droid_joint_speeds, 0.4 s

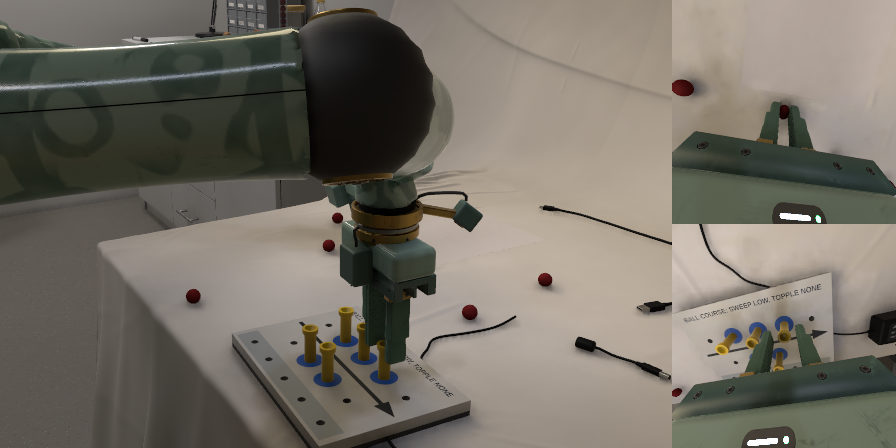R joints 111 20 -111 91 -109 84 -143, 544 -79 801, 1 0 -100, 13 -99 0, 32. L joints 88 39 -82 66 93 -82 60, 685 323 757, 27 3 -96, 13 -99 0, 14. Torso joints 200. Base. Camera 281 -691 1168, 31 89 -34, 95 -32 0

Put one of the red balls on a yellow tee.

[0.07, 0.04, 0.02, 0.05, 0.03, 0.05, -0.03, 0.71, 0.08, 0.03, 0.02, 0.07, 0.07, -0.13, 0.06, 0.90, 0.000, 0.000, 0.000, 0.000]
